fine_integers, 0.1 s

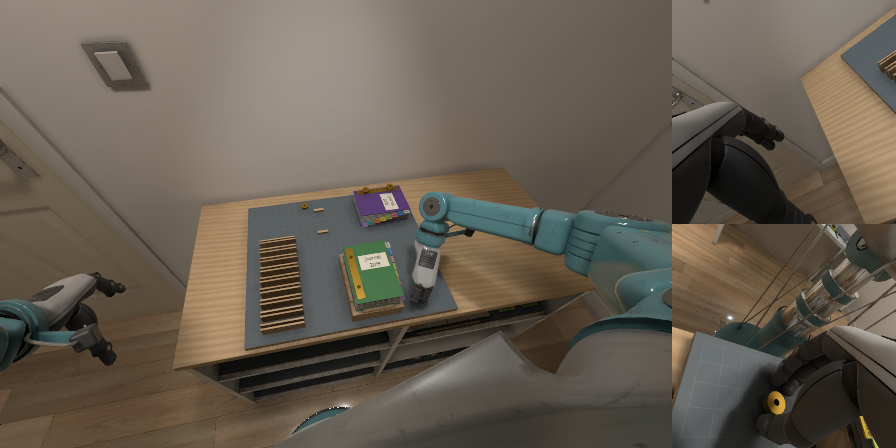R 318 -344 31, 0 0 -100, -73 68 -1, 31, tips 15 24 124, 24 70 125, 6 70 125. L 400 237 236, 0 0 -100, -100 0 0, 96, tips 15 12 123, 21 -106 124, 4 -106 125. Base. Head -23 50. Camera 118 -30 664, 59 -25 -77, -39 -92 0
31845,-34388,3097,-12583,28751,-66,3102,1535,2382,12439,2382,7005,12514,631,6963,12537,40027,23678,23554,22198,-22198,-21,9600,1522,1199,12310,2118,-10567,12424,411,-10620,12530,0,0,0,-4050,8799

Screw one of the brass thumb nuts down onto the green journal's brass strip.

31840,-34398,3130,-12583,28749,-65,2227,1532,2835,12439,2383,6631,12515,632,6513,12535,40023,23678,23554,22199,-22198,-22,9600,1522,1199,12310,2118,-10567,12424,411,-10620,12530,-15,-2,-1,-4035,8803
